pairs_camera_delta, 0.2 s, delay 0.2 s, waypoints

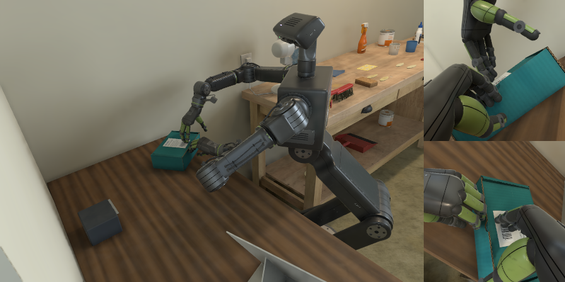R -76 -29 1444, 20 83 52, -76 47 -45, 96, tips 15 -12 123, 21 106 124, 4 108 125, -12 106 122, -27 103 103. L -71 49 1417, -59 43 69, 63 77 6, 17, tips 15 -31 125, 21 -63 125, 4 -63 125, -12 -63 122, -28 -66 109. Base. Camera 778, -10 -87 -49

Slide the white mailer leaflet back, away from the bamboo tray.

R: position x=+0 y=-3 z=-2 rotation rx=-0.1 ry=-0.3 rz=+0.0 thumb thumb_x=+0 thumb_y=+0 thumb_z=+1 index index_x=+0 index_y=+0 index_z=+0 middle middle_x=+0 middle_y=-1 middle_z=+0 ring ring_x=+0 ring_y=+0 ring_z=+0 little little_x=+0 little_y=+2 little_z=+0 | L: position x=+0 y=+0 z=+0 grip=+1 thumb thumb_x=+0 thumb_y=+0 thumb_z=+0 index index_x=+0 index_y=+0 index_z=+0 middle middle_x=+1 middle_y=+0 middle_z=+0 ring ring_x=+0 ring_y=+0 ring_z=+0 little little_x=+0 little_y=+0 little_z=+0 | base forward=+0 left=+0 turn_left=+0.0
